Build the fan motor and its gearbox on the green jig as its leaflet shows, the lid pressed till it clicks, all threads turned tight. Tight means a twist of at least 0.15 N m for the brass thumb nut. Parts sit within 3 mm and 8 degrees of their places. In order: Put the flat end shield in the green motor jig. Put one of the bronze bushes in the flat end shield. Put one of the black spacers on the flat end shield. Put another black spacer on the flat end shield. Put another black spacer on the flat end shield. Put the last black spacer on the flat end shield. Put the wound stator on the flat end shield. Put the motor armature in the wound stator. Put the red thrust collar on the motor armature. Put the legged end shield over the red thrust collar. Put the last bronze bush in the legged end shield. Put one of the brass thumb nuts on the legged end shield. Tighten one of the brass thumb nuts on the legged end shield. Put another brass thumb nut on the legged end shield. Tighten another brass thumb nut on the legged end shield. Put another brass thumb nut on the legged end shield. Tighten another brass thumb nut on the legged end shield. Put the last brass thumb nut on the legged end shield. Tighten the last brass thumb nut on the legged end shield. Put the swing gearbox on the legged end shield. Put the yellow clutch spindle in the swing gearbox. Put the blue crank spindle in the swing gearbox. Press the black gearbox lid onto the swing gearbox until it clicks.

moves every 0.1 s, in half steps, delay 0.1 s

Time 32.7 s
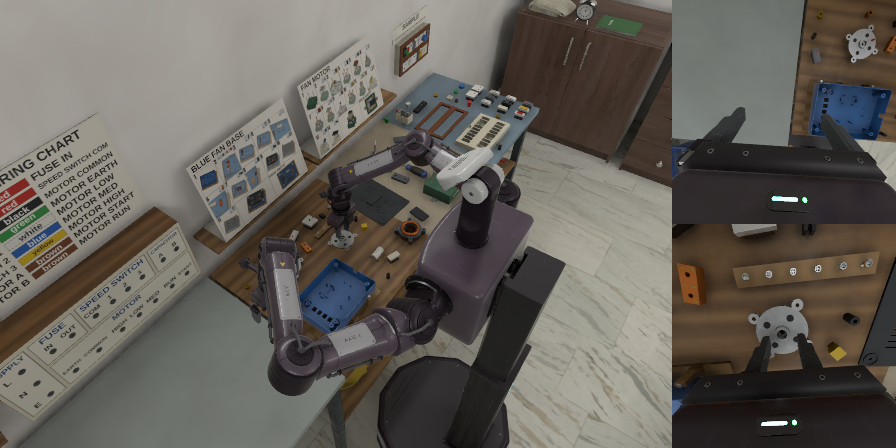C549 R480855540500600499562500578038e545749533 L432794428484598512561500579110e464720349

R503522500
R503512500
hold
hold
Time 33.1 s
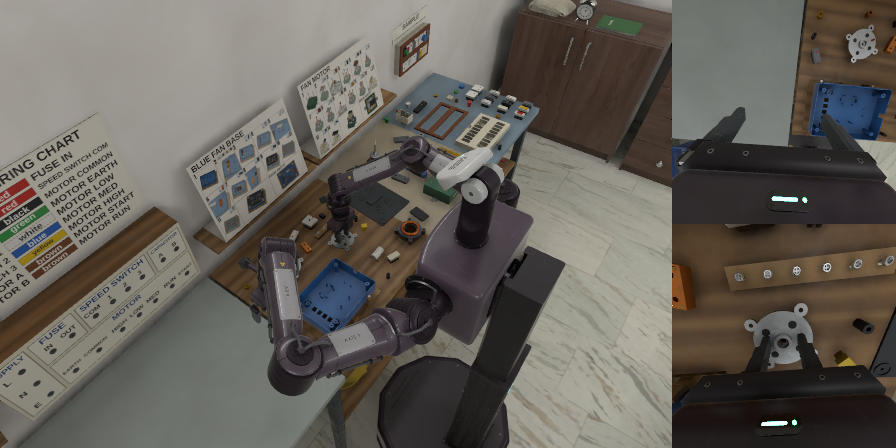C549 R480860540500600500562500578038e544752532 L432794428484598512561500579110e464720349

hold
R504498499500500500462
hold
R503498500
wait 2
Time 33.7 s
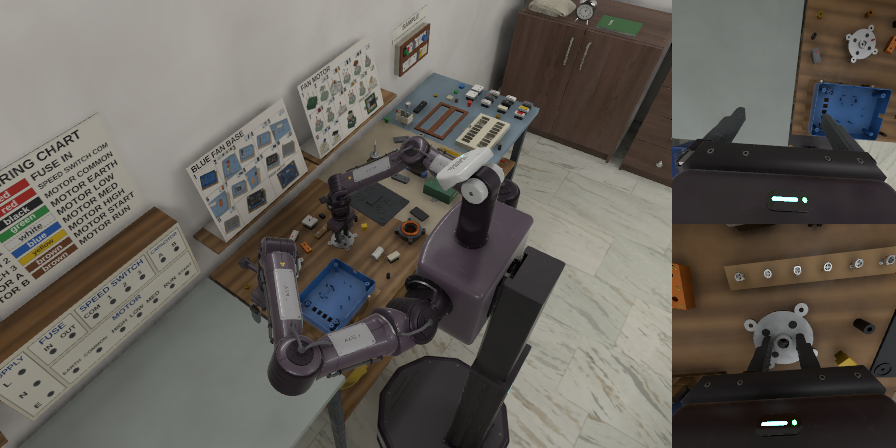C549 R480860540500600500562500578025e544752532 L432794428484598512561500579110e464720349

hold
R504490499
R504476499
R505458489501498502500
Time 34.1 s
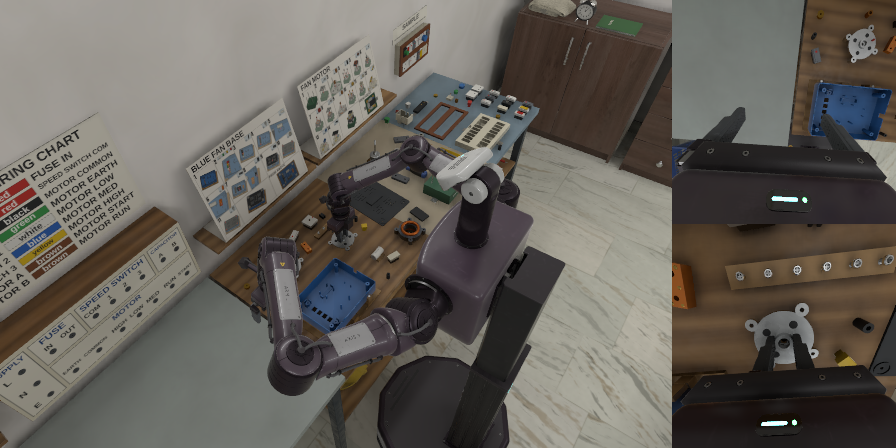C549 R480858540500600500562500578025e544751533 L432794428484598512561500579110e464720349

R509442471500494500500
R514434451500486500500
R517440431500474500500
R519448420500466500500
